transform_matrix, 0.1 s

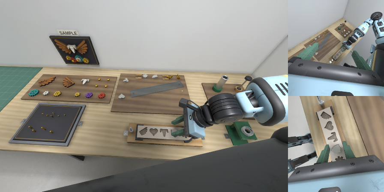R 346 -182 72, 18 47 -87, 93 -36 0, 42. L 401 59 529, 27 -72 -64, -94 -35 0, 110. Base. Head -11 51. Camera 175 -15 534, 62 -12 -78, -20 -98 0
right matrix: 0.313 0.932 0.184 0.346 0.806 -0.363 0.467 -0.182 0.502 0.002 -0.865 0.072; gripper: 0.042
left matrix: 0.223 -0.937 0.270 0.401 -0.595 -0.350 -0.723 0.059 0.772 0.001 -0.636 0.529; gripper: 0.110
base: 0.000 0.000 0.000
head: -0.200 0.890

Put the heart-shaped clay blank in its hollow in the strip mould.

right matrix: 0.409 0.872 0.270 0.390 0.734 -0.490 0.471 -0.158 0.542 0.005 -0.840 0.086
left matrix: 0.223 -0.937 0.269 0.401 -0.595 -0.350 -0.723 0.059 0.772 0.001 -0.636 0.529
